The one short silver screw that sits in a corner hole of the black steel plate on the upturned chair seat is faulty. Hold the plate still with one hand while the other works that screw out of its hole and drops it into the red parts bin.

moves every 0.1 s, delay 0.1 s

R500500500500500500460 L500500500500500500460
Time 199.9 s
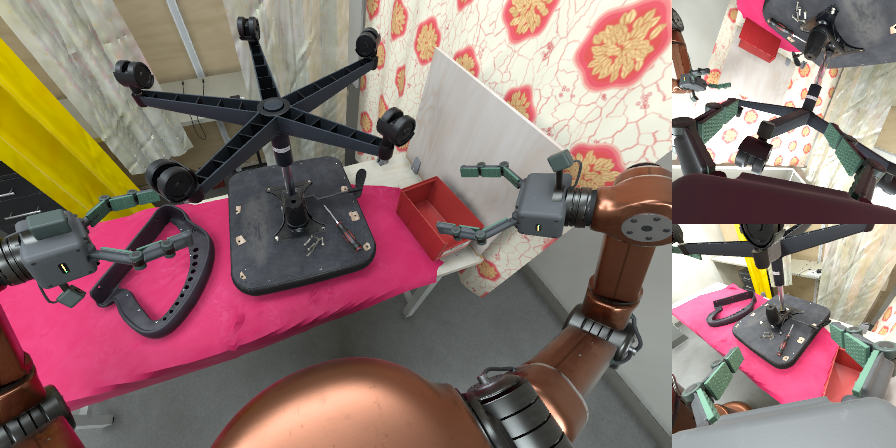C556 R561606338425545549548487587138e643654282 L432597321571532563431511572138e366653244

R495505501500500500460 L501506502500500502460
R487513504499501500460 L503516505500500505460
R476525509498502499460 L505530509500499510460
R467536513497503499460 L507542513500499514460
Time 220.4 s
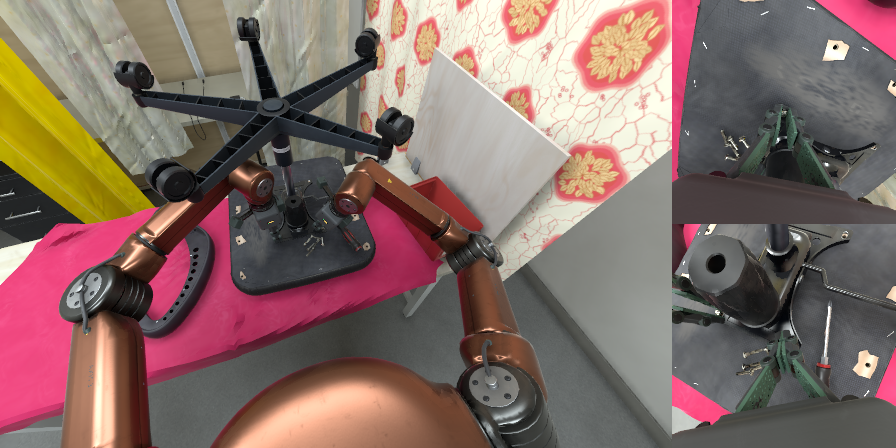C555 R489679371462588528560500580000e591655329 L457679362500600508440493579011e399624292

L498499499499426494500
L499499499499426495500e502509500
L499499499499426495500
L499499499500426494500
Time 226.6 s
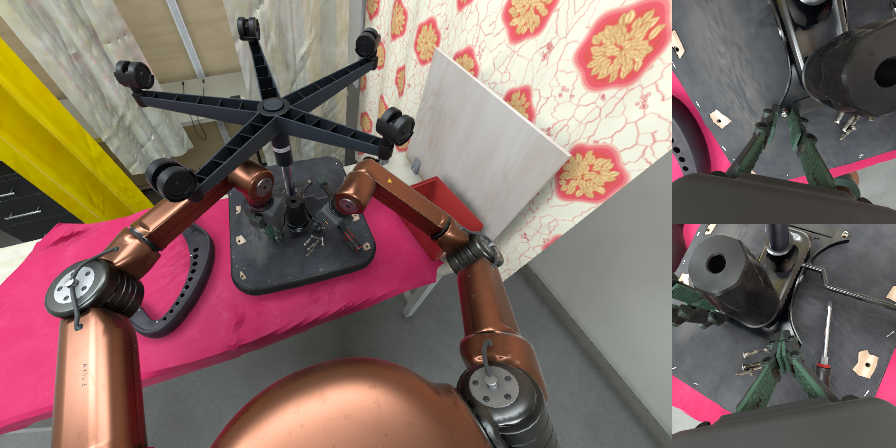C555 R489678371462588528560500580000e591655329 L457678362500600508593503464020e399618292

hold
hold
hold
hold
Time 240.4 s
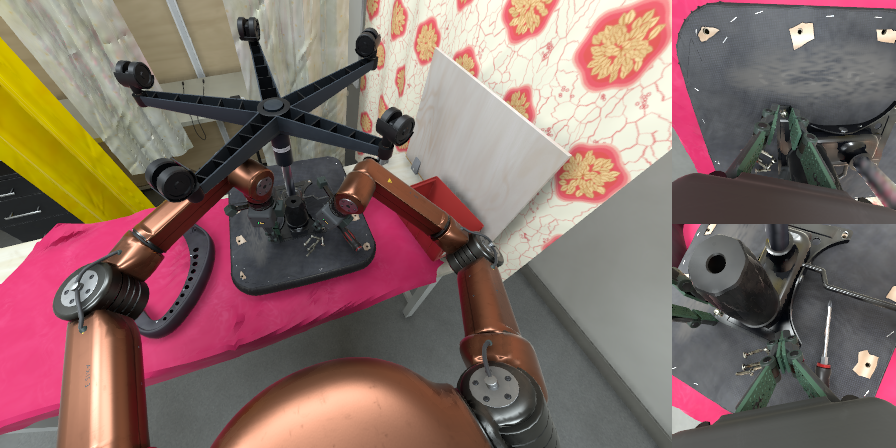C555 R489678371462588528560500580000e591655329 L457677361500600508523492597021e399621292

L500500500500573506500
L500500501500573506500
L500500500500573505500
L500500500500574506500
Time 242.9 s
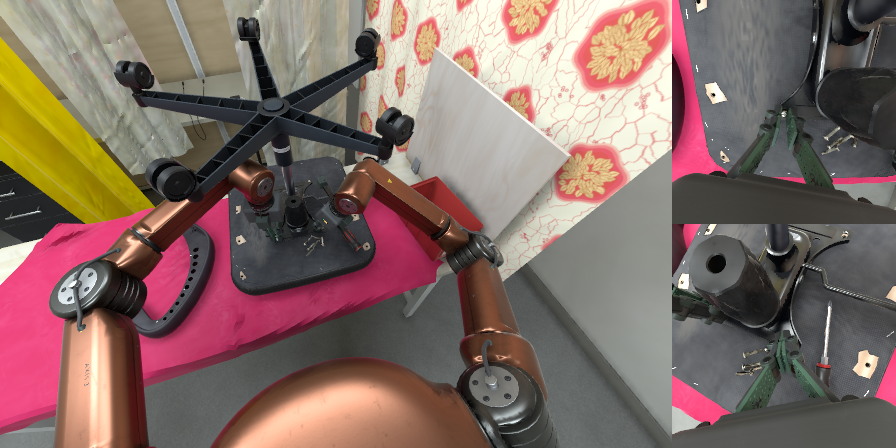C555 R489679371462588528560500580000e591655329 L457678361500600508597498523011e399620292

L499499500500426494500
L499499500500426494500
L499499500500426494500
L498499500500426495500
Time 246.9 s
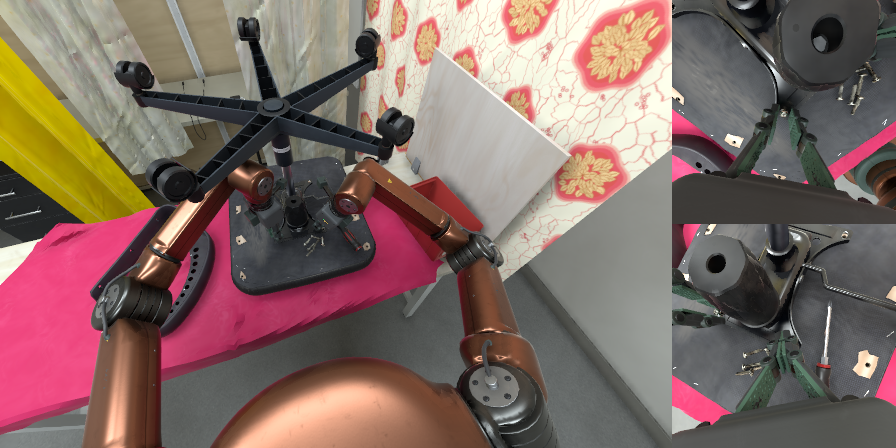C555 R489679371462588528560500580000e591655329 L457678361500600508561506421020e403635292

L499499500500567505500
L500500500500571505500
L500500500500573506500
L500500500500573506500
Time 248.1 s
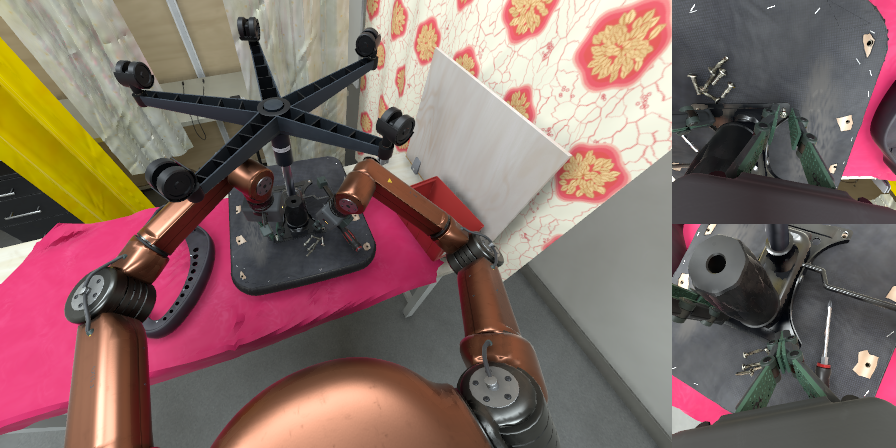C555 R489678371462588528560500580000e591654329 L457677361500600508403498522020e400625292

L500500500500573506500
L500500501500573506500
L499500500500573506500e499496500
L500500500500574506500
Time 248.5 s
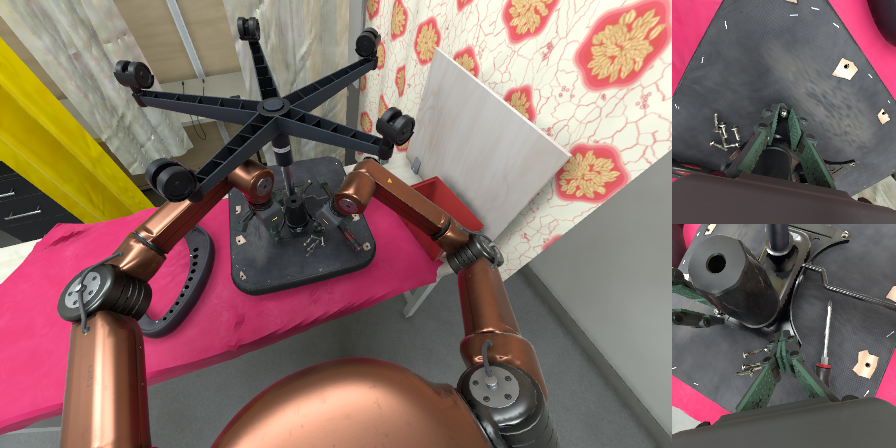C555 R489678371462588528560500580000e591654329 L457677361500600508451493587020e399622292

L500500500500574506500
L500500500500573506500
L500500500499573506500
L500500500499573506500
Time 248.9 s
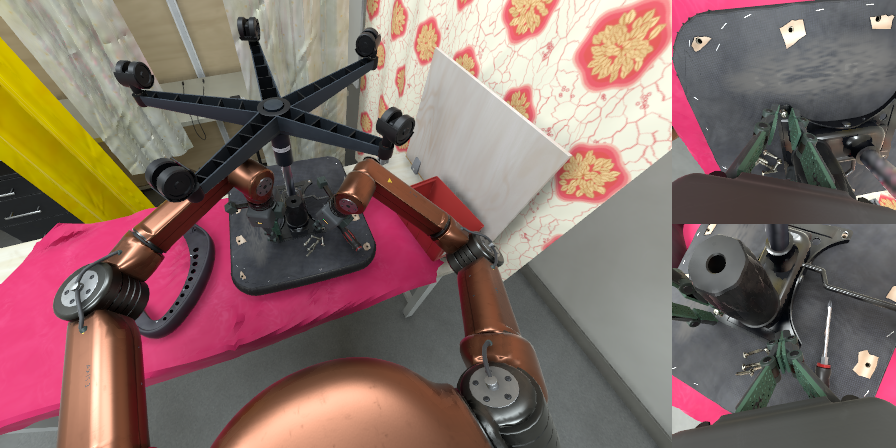C555 R489678371462588528560500580000e591655329 L457677361500600508533492594020e399620292

L500500500499573506500
L500499501500573505500
L500500500500573505500
L500500500500573505500
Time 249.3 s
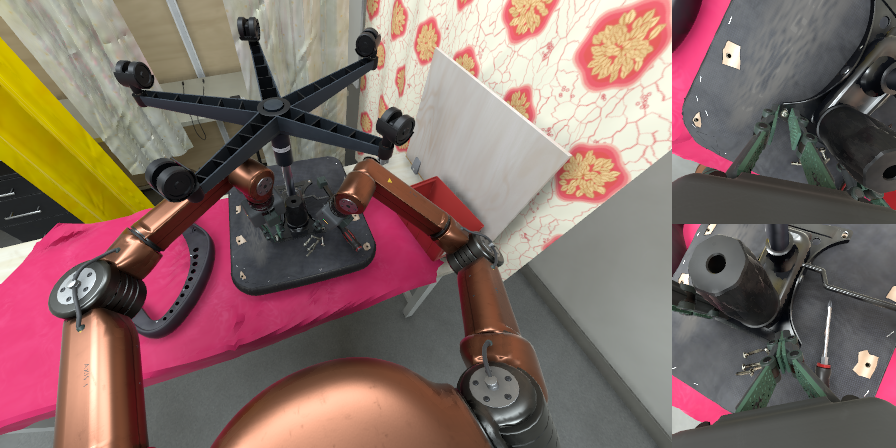C555 R489678371462588528560500580000e591655329 L457677361500600508592497539020e399618292

L500500500500573506500
L499501500500561505500e500500500
L500503500500539503500
hold
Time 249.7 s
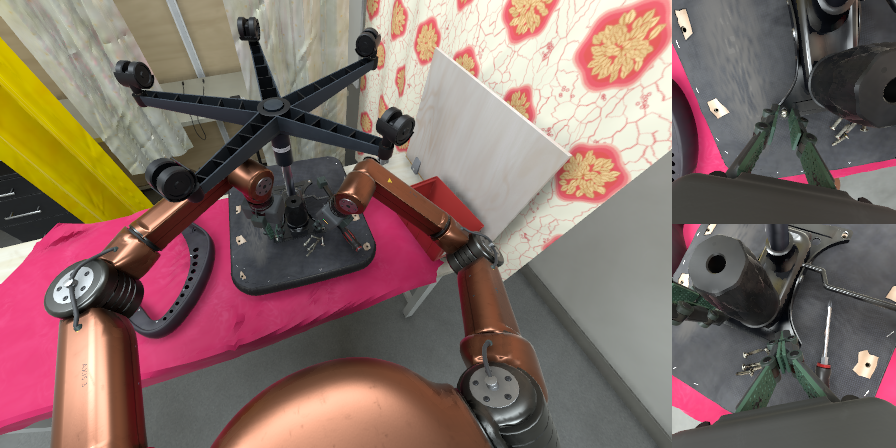C555 R489678371462588528560500580000e591655329 L457678361500600508595502469020e399618292

L500503500
hold
hold
L500500500500500500480
hold
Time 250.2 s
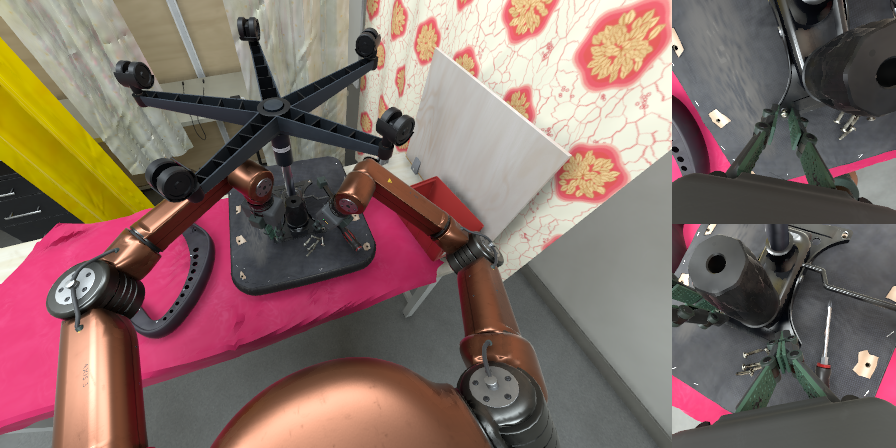C555 R489678371462588528560500580000e591655329 L457678361500600508594503465020e399618292

hold
hold
hold
hold
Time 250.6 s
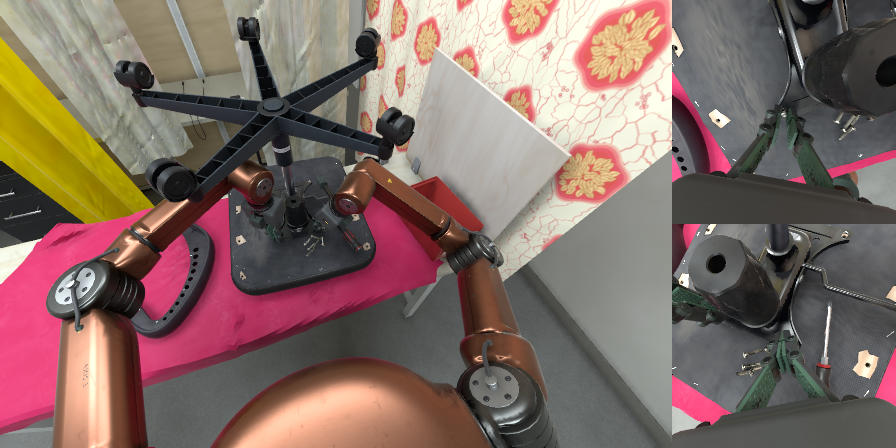C555 R489678371462588528560500580000e591655329 L457678361500600508594503465011e399618292

L499500501500496500500
L499500501500477499500
L499500501500454497500
L499500500500437495500
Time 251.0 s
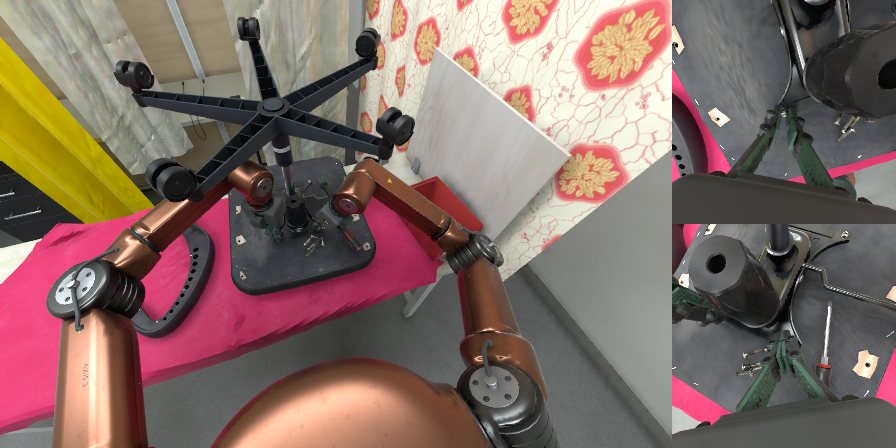C555 R489678371462588528560500580000e591655329 L457678361500600508597502477011e399618292

L499499500500429494500
L499499500500427494500
L499499501500426494500
L499499500500426494500
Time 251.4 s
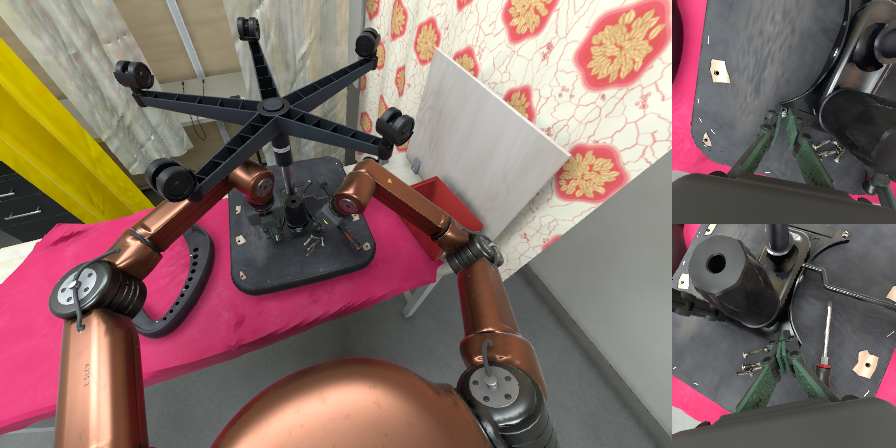C555 R489678371462588528560500580000e591655329 L457678361500600508585496552011e399619292

L499500500500426494500e500508499
L498500500500426494500
L498500500500426494500
L498499500500426495500
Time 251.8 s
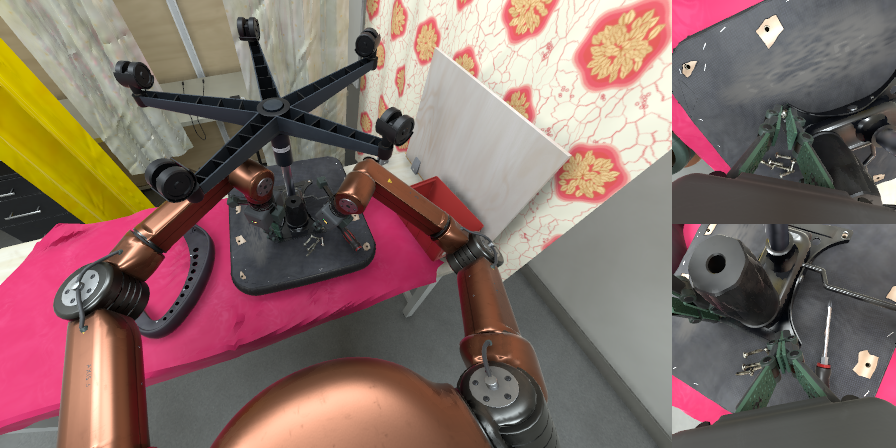C555 R489679371462588528560500580000e591655329 L457678362500600508518492598011e399622292

L498500500500426495500
L498499499500426495500
L498500499500426494500
L498499499500426494500e501510500
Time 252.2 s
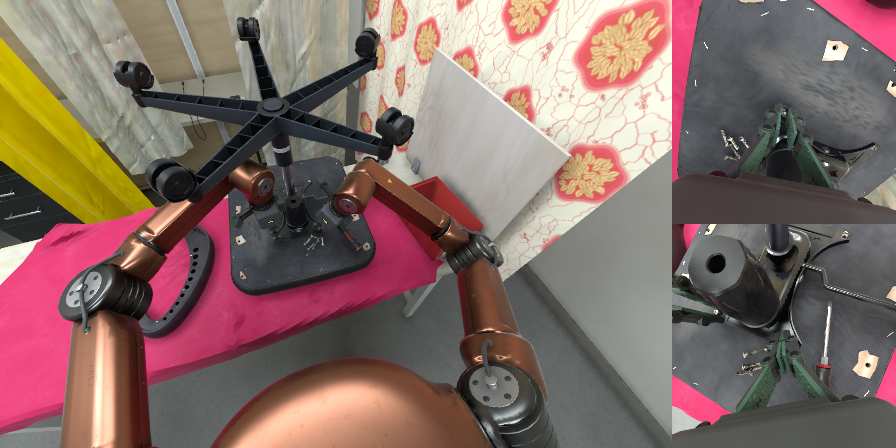C555 R489679371462588528560500580000e591655329 L457678362500600508439493579011e399623292

L499499499500426494500
L499499499499426494500
L499499499499426494500
L499499499500426494500
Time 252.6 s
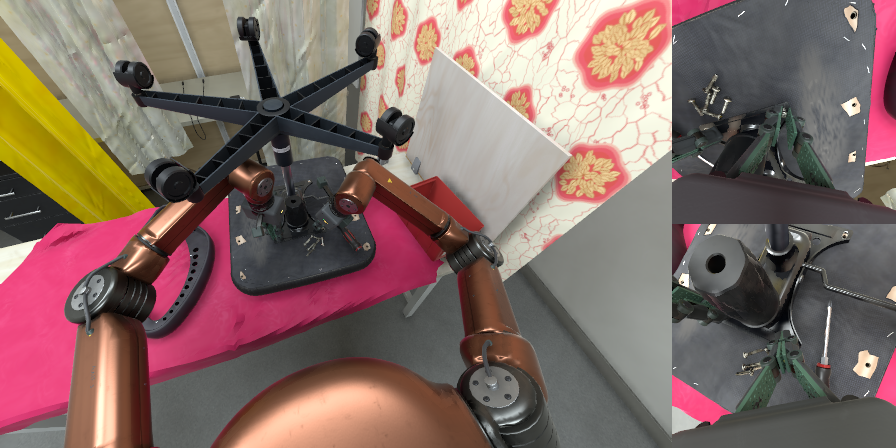C556 R489678371462588528560500580000e591654329 L457678362500600508400499508011e400626292

L499499499500426494500
L499498499500426494500
L499498499500426494500
L499498499500426494500e503511500
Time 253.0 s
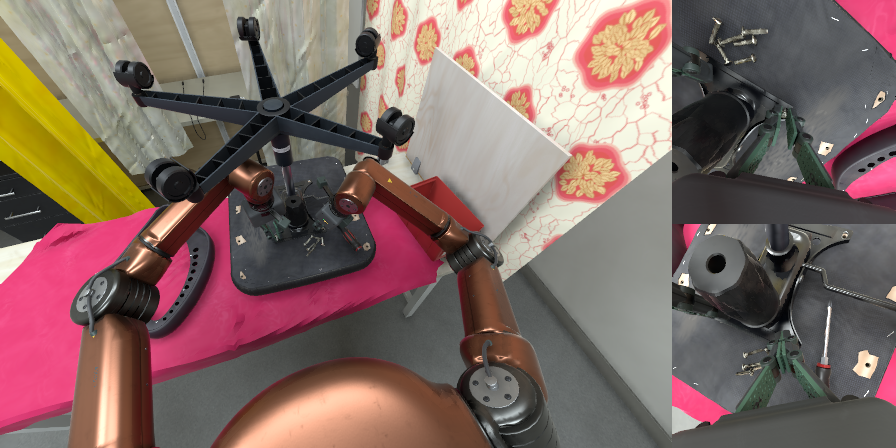C555 R489678371462588528560500580000e591654329 L457678361500600508427505431011e401628292

L499497499500427494500
L500497499500427494500
L500497499500427494500
L500496499500426494500
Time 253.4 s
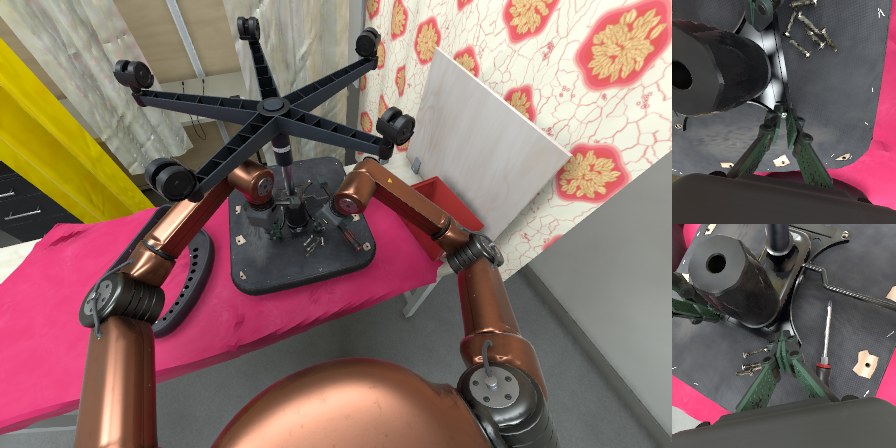C556 R489678371462588528560500580000e591654329 L457678361500600508502508400011e402632292

L500496499500430494500
L500497500500450495500
L500497500500472497500
hold
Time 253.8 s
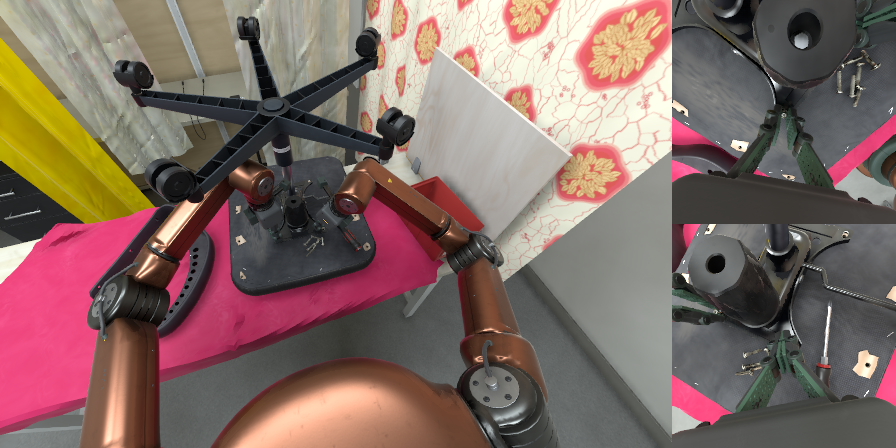C556 R489678371462588528560500580000e591654329 L457678361500600508567506426011e403634291

hold
hold
hold
L500498500500500500510
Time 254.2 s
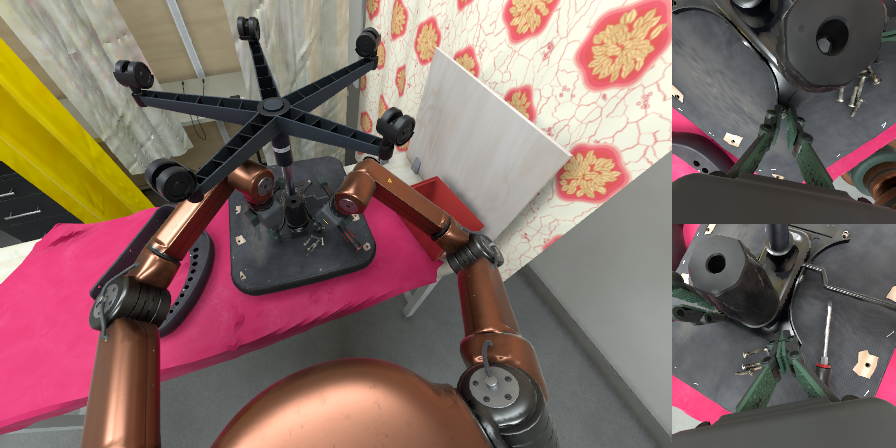C556 R489678371462588528560500580000e591654329 L457678361500600508571506430011e403634292

L500498500500504500509
L499500499500523502500
L499501499500546504500
R500505500 L500500500500563505500e497493500
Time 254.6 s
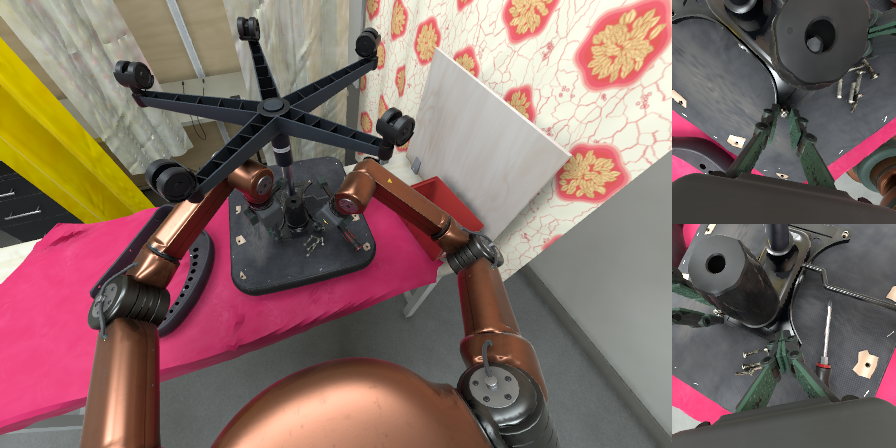C555 R489678371462588528560500580000e591654329 L457677361500600508555507417020e402633292

L500500500500571506500
L500500500499573506500
L499500500500573506500
L500500500500573506500
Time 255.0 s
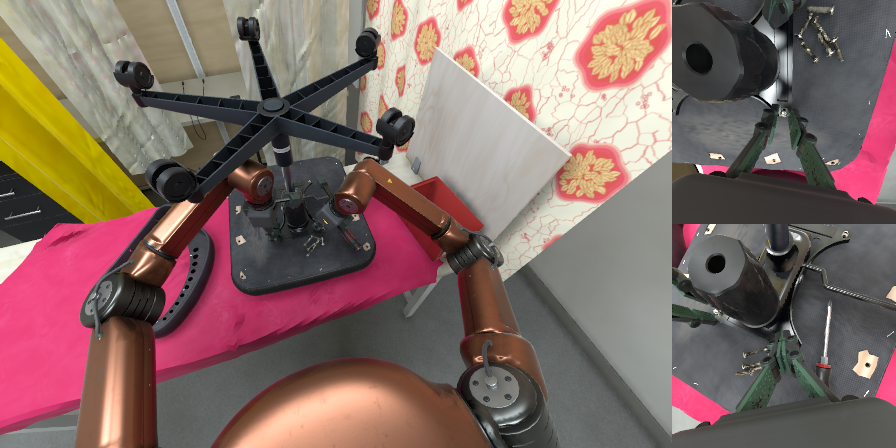C555 R489678371462588528560500580000e591654329 L457677361500600508477508403020e402630292

L500500500500573505500
L500500500500573506500
L500500500500573506500
L499500500500573506500
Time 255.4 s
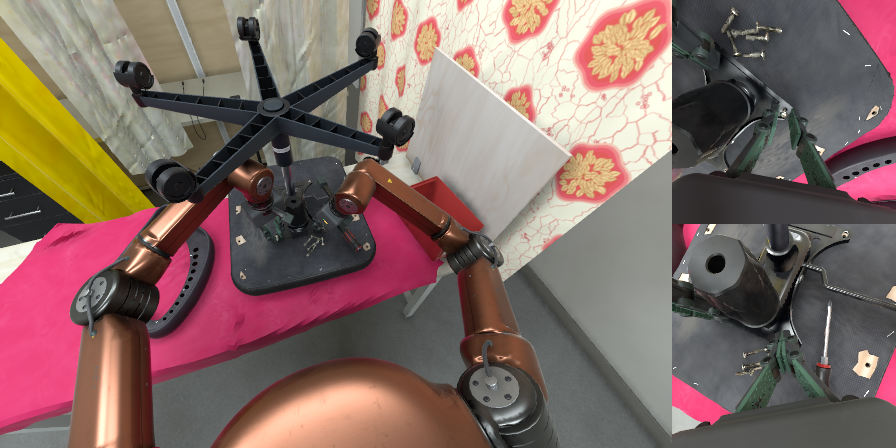C555 R489678371462588528560500580000e591655329 L457677361500600508412504452020e400627292

L500500500500573506500
L500500501500573505500e499495500
L500500500499573506500
L500500500499573506500
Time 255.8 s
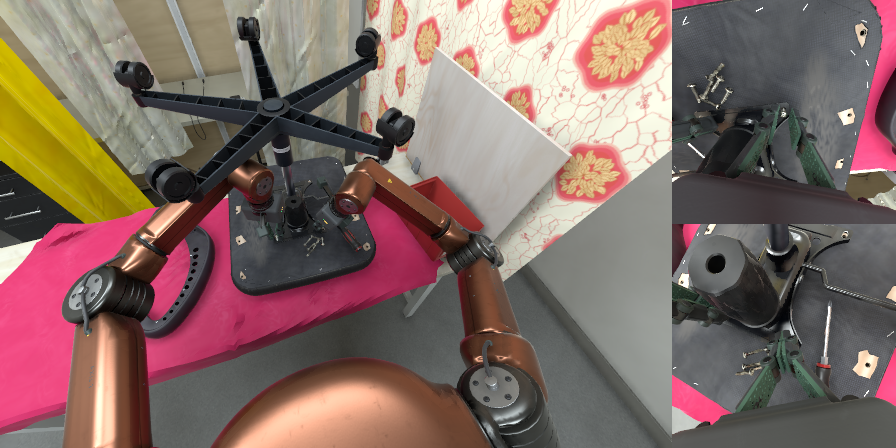C555 R489679371462588528560500580000e591655329 L457677361500600508405497533020e400624292

L500500500500573506500
L500500500500573505500
L500500500500574505500
L500500500500574506500
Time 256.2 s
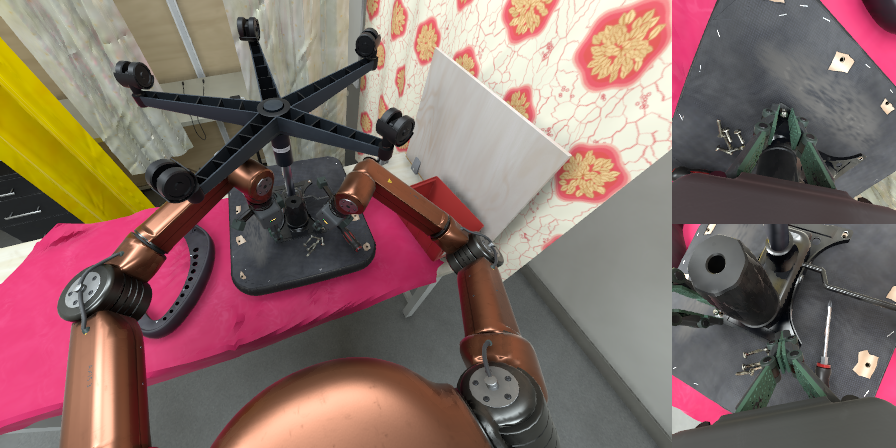C555 R489679371462588528560500580000e591655329 L457677361500600508461493592020e399622292

L499500500500573506500
L500500500500573506500
L500500500499573506500e500498500
L500500501500573506500
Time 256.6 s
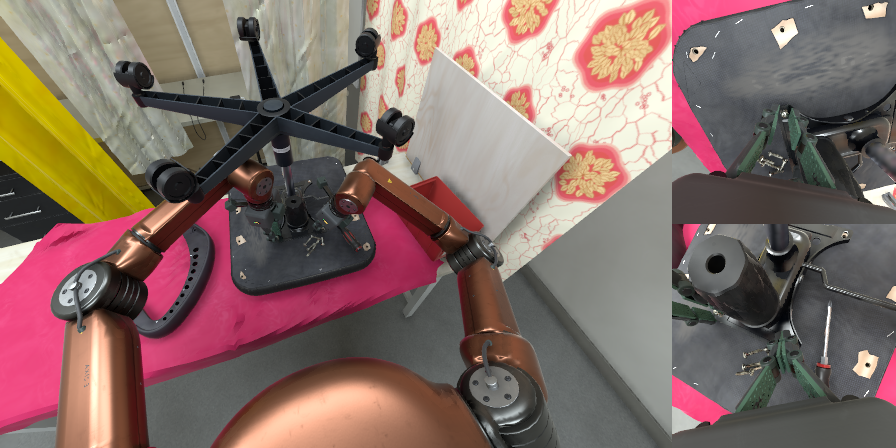C555 R489679371462588528560500580000e591655329 L457677361500600508542493590020e399620292

L500500501500573506500
L500500500500573505500
L500500500499573506500
L500500500499573506500
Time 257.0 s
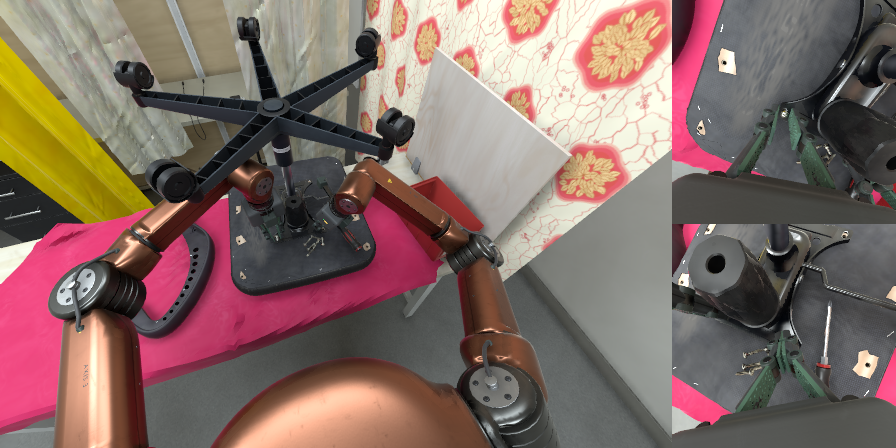C555 R489678371462588528560500580000e591655329 L457677361500600508596498529020e399619292

L500500500500570506500
L500501500500550504500
L499503500500528502500
hold
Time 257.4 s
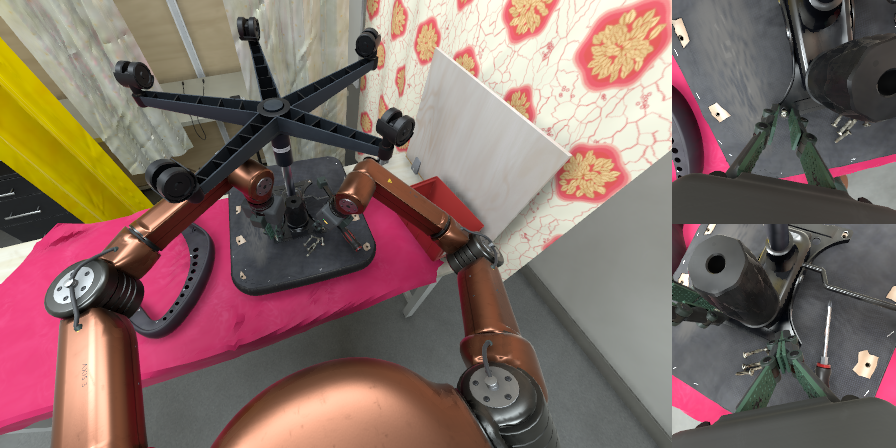C555 R489678371462588528560500580000e591655329 L457678361500600508594503467020e399617292

hold
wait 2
L500500500500500500480
hold
hold
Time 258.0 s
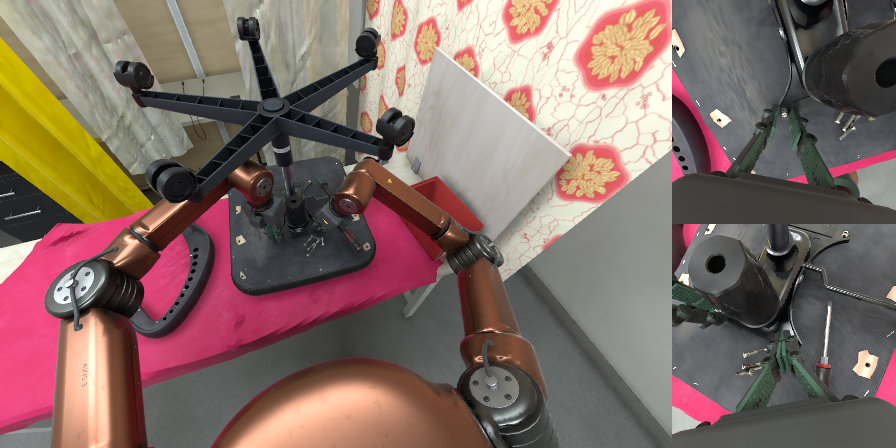C555 R489678371462588528560500580000e591655329 L457678361500600508594503465017e399618292

hold
hold
hold
L500500501500487499500
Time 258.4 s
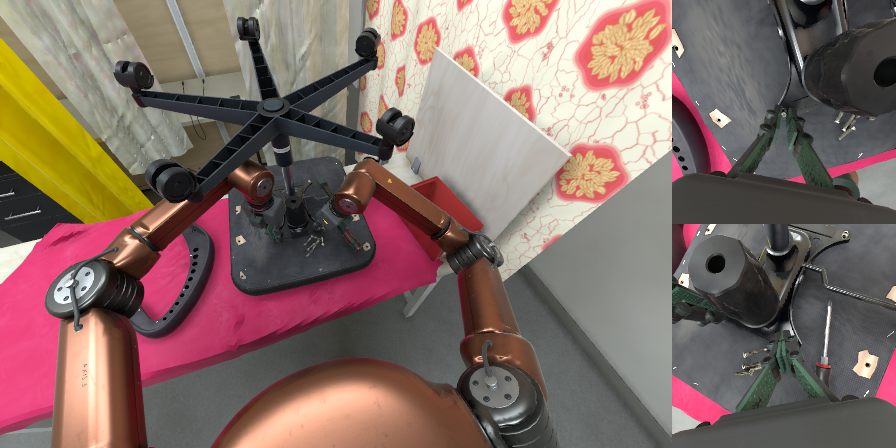C555 R489678371462588528560500580000e591655329 L457678361500600508593503465011e399618292

L500500501500465497500
L500500501500444496500
L500499501500432495500
L499499501500428494500e500507499
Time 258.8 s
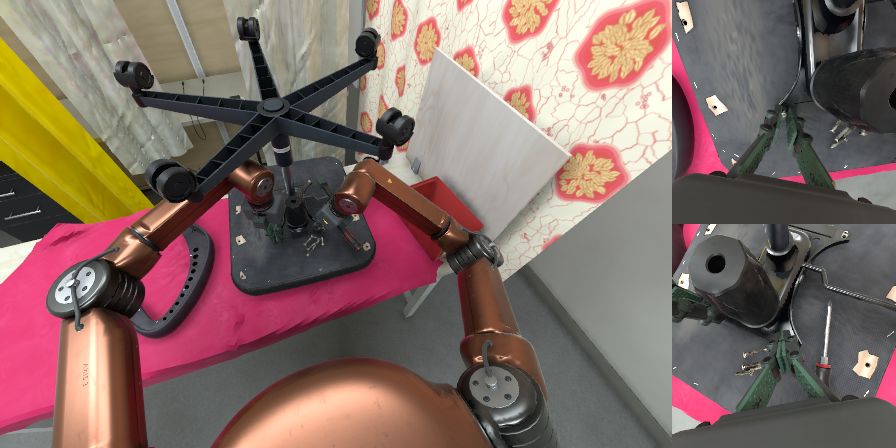C555 R489678371462588528560500580000e591655329 L457678361500600508600500503011e399618292

L499499501501427494500
L499499500501426494500
L499500500501426494500
L499500500500426494500
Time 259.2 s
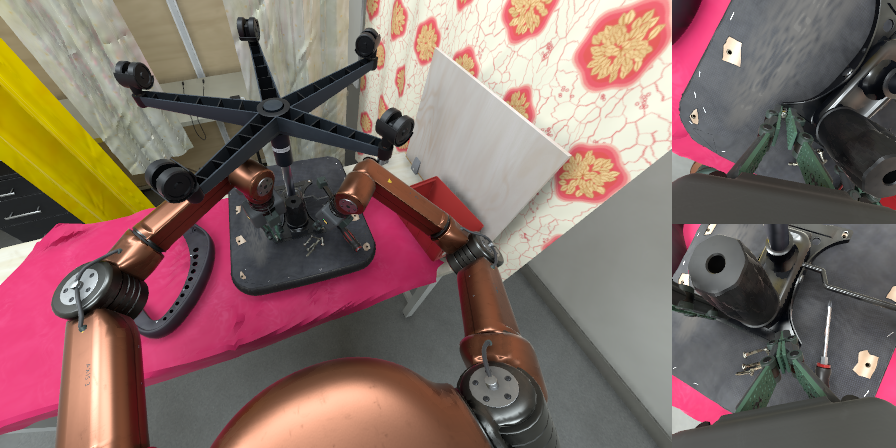C555 R489679371462588528560500580000e591655329 L457678361500600508565494576011e399620292

L499500500500426494500
L498500500500426494500
L498500500500426495500
L498500500500427494500e501509500
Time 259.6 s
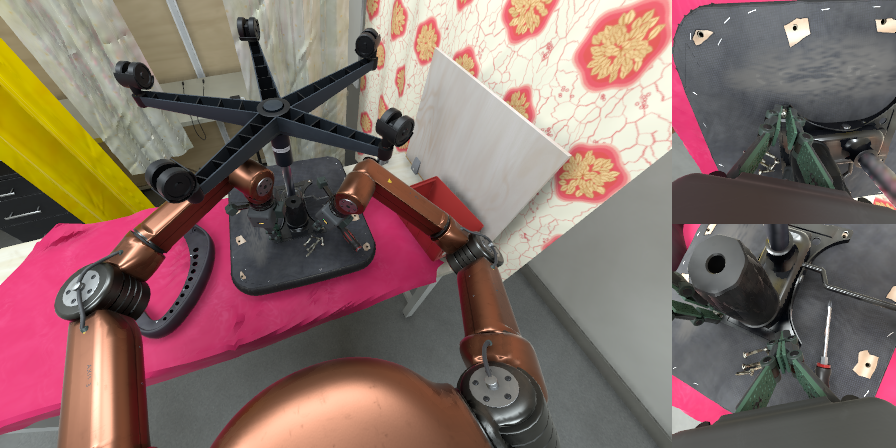C555 R489679371462588528560500580000e591655329 L457678362500600508487492599011e399622292

L498500499500427494500
L499500499500426494500
L499500499499426494500
L499500499499426494500
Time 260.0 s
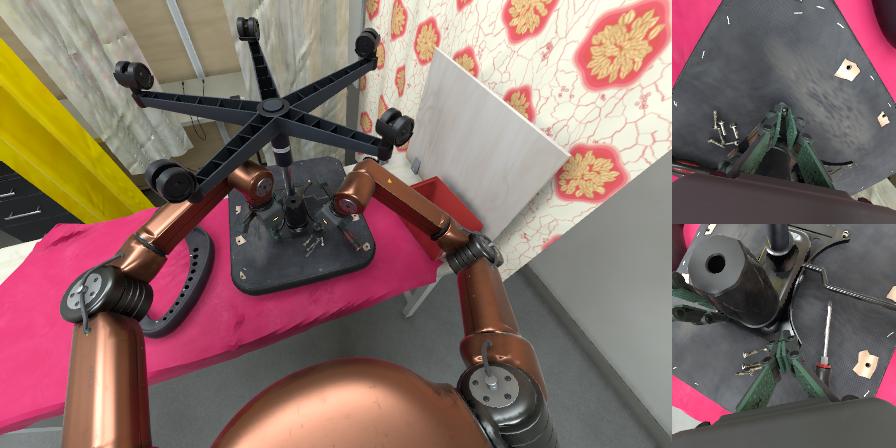C555 R489679371462588528560500580000e591655329 L457678362500600509418495557011e400624292

L499500499499426494500
L499499499500426494500
L499499499500427494500e503509501
L499498499500427494500
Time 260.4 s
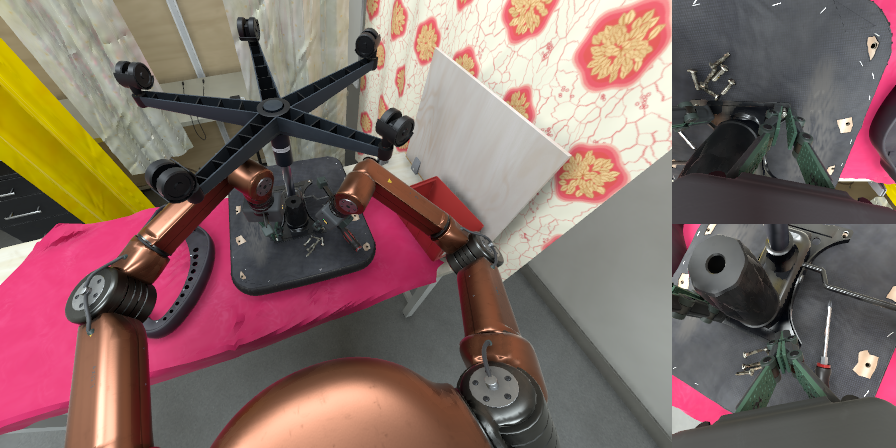C555 R489679371462588528560500580000e591655329 L457678362500600508403502477011e400627292

L500498499499427494500
L500498499499426494500
L500498499500426494500
L500497499500427494500
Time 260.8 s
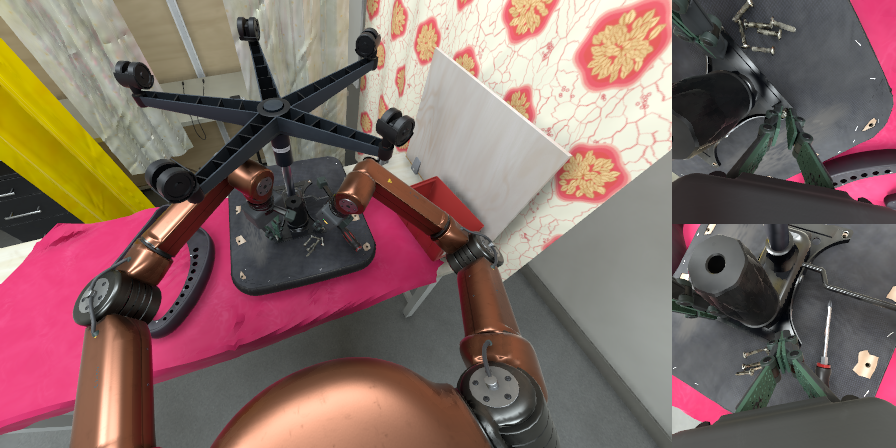C556 R489679371462588528560500580000e591655329 L457678361500600508452507413011e401629292

L500497499500427494500e504511500
L500498499500427494500
L500501500500427494500
L500500500500439496500
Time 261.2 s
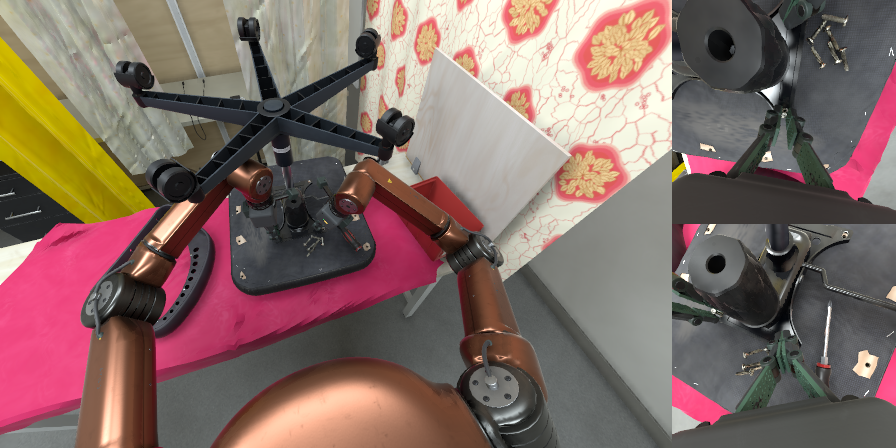C555 R489679371462588528560500580000e591655329 L457677361500600508533507406011e402633292

L500500500500462497500
hold
hold
L500500500500499500500
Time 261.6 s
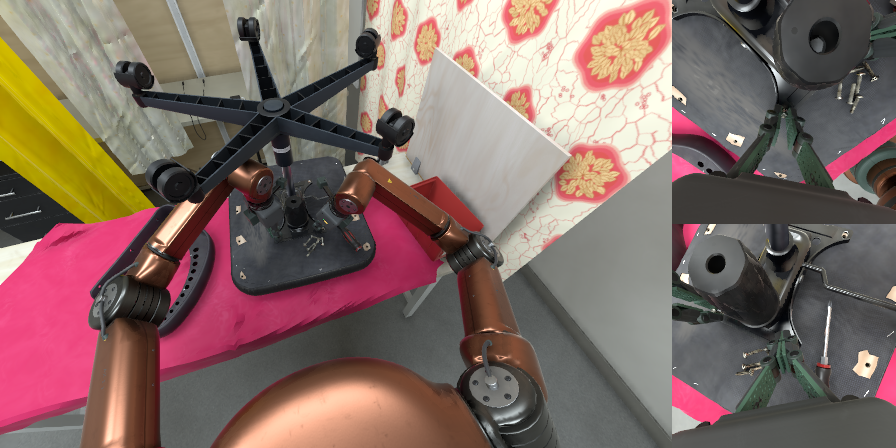C555 R489679371462588528560500580000e591655329 L457677361500600508570506429010e403634292

hold
hold
L499499499503500498500
L499497498506500496500
L498496495511500494500
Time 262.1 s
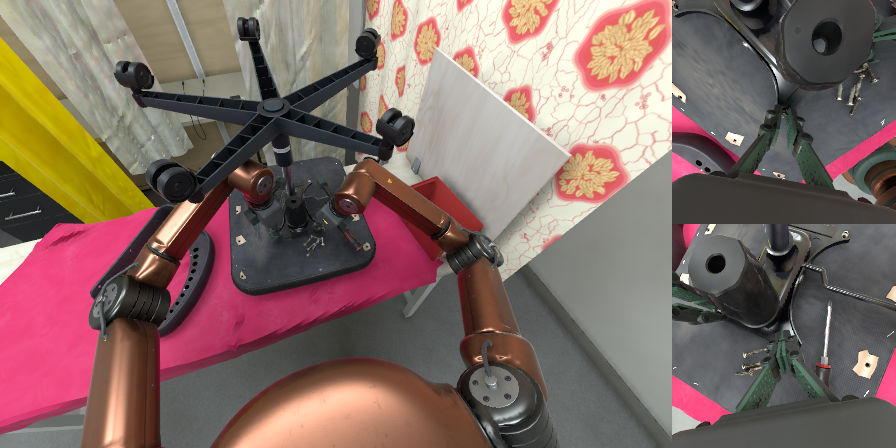C555 R489679371462588528560500580000e591655329 L457677361501600510570506429010e401635291

L497495491514501492500
L496495485515503492500
L496495480514506493500
L496495478511507495500
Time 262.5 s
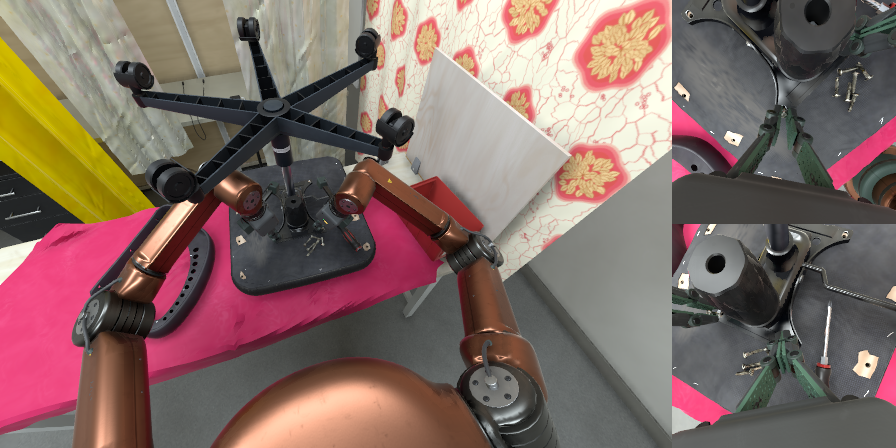C555 R489679371462588528560500580000e591655329 L456675358509596525570512429010e391641282

L497496480508507498500
L498497486504505499500
hold
hold
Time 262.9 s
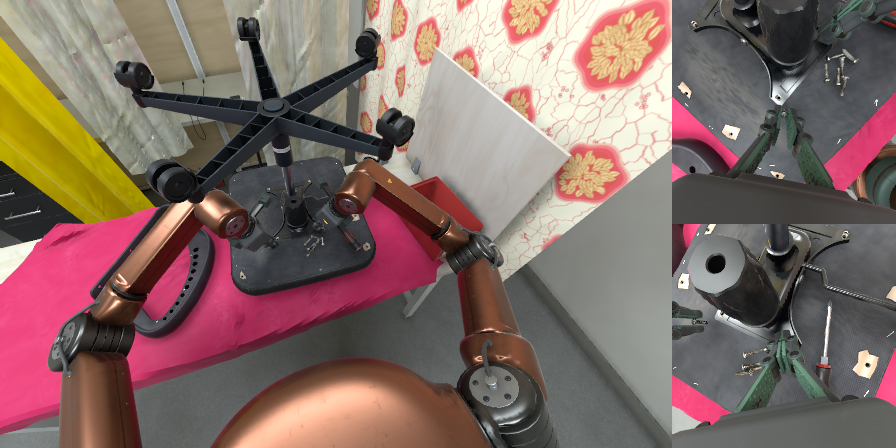C555 R489679371462588528560500580000e591655329 L455674352514593533565517426011e385643276

hold
hold
R505496496 L512497500504502501500
R513487491 L525494499508504502500e509504507
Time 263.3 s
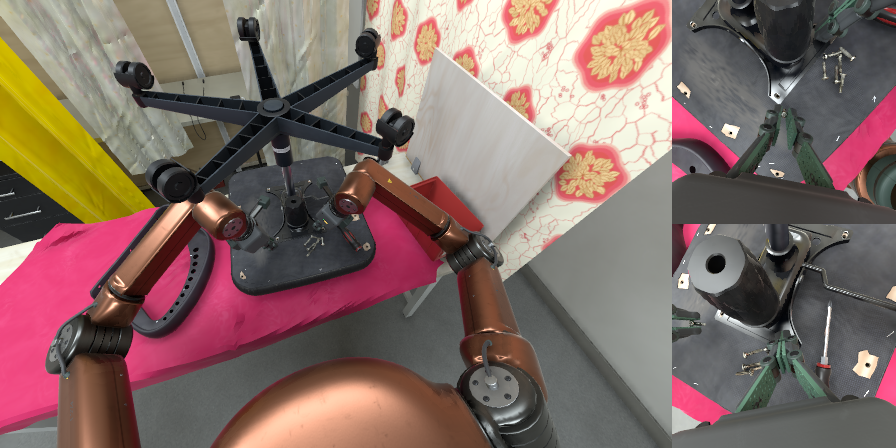C555 R489679371462588528560500580000e591654329 L455674352514593533564517425011e385643276

R528481485 L543490497513506504500e521514512
R542477480501499501500 L555487496517507506500e533524516
R554483477 L563485496520508506500e543529518
R560488476501498501500 L568484497521509506500e546526520
